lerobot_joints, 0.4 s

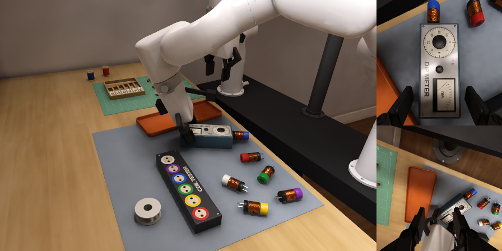R joints 110 -27 -58 126 -24 70 -131, 359 -56 183, 0 0 -100, -24 97 0, 52. L joints 33 41 6 78 -2 86 -175, 483 -1 43, -34 23 -91, 56 83 0, 89. Camera 847 564 475, -45 -72 -53, -85 52 2
{"right_j1.pos": 109.6, "right_j2.pos": -27.0, "right_j3.pos": -58.4, "right_j4.pos": 126.4, "right_j5.pos": -24.2, "right_j6.pos": 70.4, "right_j7.pos": -131.0, "right_grip.pos": 58, "left_j1.pos": 33.1, "left_j2.pos": 40.8, "left_j3.pos": 6.1, "left_j4.pos": 77.7, "left_j5.pos": -1.9, "left_j6.pos": 85.8, "left_j7.pos": -174.7, "left_grip.pos": 100}

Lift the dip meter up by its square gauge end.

{"right_j1.pos": 109.6, "right_j2.pos": -27.0, "right_j3.pos": -58.4, "right_j4.pos": 126.4, "right_j5.pos": -24.2, "right_j6.pos": 70.4, "right_j7.pos": -131.1, "right_grip.pos": 58, "left_j1.pos": 32.9, "left_j2.pos": 41.4, "left_j3.pos": 6.2, "left_j4.pos": 78.7, "left_j5.pos": -2.1, "left_j6.pos": 83.9, "left_j7.pos": -174.6, "left_grip.pos": 100}
